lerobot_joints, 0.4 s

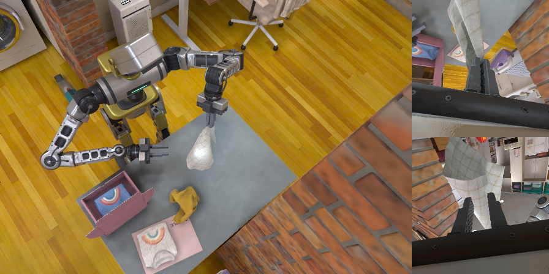R joints 28 58 -60 134 -27 -8 78, 372 -28 170, 52 86 0, -86 52 0, 24. L joints 115 37 -67 91 100 -100 -9, 464 128 425, 39 -28 -88, 88 39 27, 3. Torso joints 430. Base. Camera 874 -293 1546, -30 30 -90, 57 82 8
{"right_j1.pos": 27.6, "right_j2.pos": 58.2, "right_j3.pos": -60.0, "right_j4.pos": 134.4, "right_j5.pos": -27.1, "right_j6.pos": -8.3, "right_j7.pos": 78.2, "right_grip.pos": 22, "left_j1.pos": 114.8, "left_j2.pos": 37.4, "left_j3.pos": -67.4, "left_j4.pos": 91.2, "left_j5.pos": 100.5, "left_j6.pos": -99.8, "left_j7.pos": -9.2, "left_grip.pos": 3, "t1.pos": 430.3, "forward.pos": 0.0, "left.pos": 0.0, "turn_left.pos": 0.0}

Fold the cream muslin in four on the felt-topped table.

{"right_j1.pos": 27.6, "right_j2.pos": 58.2, "right_j3.pos": -60.1, "right_j4.pos": 134.4, "right_j5.pos": -27.1, "right_j6.pos": -8.3, "right_j7.pos": 78.2, "right_grip.pos": 22, "left_j1.pos": 114.3, "left_j2.pos": 41.1, "left_j3.pos": -67.0, "left_j4.pos": 99.1, "left_j5.pos": 91.9, "left_j6.pos": -94.5, "left_j7.pos": -14.4, "left_grip.pos": 5, "t1.pos": 430.4, "forward.pos": 0.0, "left.pos": 0.0, "turn_left.pos": 0.0}
